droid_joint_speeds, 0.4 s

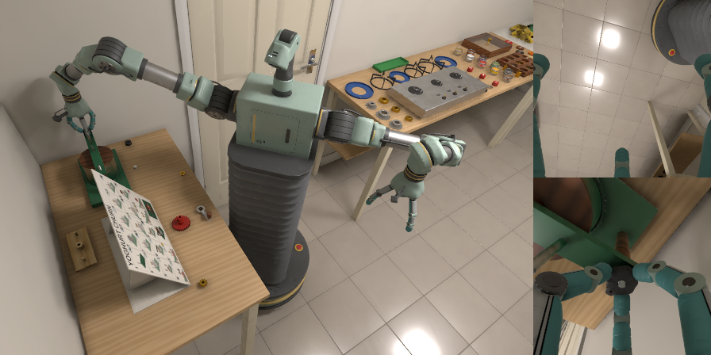R joints 152 55 100 71 8 63 -163, 109 -772 184, 0 0 -100, -68 -73 0, 26, tips 0 -20 146, 17 11 146, -19 11 146. L joints 132 96 -100 133 -137 156 -115, 241 440 287, 1 0 -100, 0 -100 0, 142, tips 0 82 147, 71 -41 147, -71 -41 147. Torso joints 429. Base. Camera 994 133 1113, -67 -11 -73, -23 97 7

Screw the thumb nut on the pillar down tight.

[-0.37, -0.03, -0.06, -0.01, 0.42, 0.18, 1.04, 0.92, 0.000, 0.000, 0.000, 0.000, 0.000, 0.000, 0.000, 0.000, 0.000, 0.00, 0.00, 0.00, 0.00, 0.00, 0.00, 0.00, 0.00, 0.000, 0.000, 0.000, 0.000, 0.000, 0.000, 0.000, 0.000, 0.000, 0.000, 0.000, 0.000, 0.000]
